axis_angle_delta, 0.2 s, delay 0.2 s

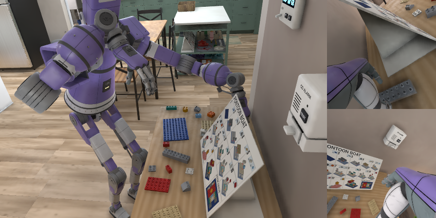R 444 -153 420, 0 0 -100, 100 0 0, 96, tips 15 -12 123, 21 106 124, 4 106 125, -13 107 122. L 637 294 62, 1 19 -98, -66 74 14, 30, tips 15 -16 125, 16 -78 125, 6 -44 74, -10 -40 66. Base. Camera 964 -657 761, -55 65 -52, 79 61 -7

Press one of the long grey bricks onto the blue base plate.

right position: 0.0 0.0 0.0
left position: 0.0 0.1 -0.6; rotation: 1.00 -0.09 -0.04 0.5; gripper: 3.0; thumb: 0.0 0.0 0.0; index: 0.0 0.0 0.0; middle: 0.0 0.0 0.0; ring: 0.0 0.0 0.0
base: 0.0 0.0 0.0
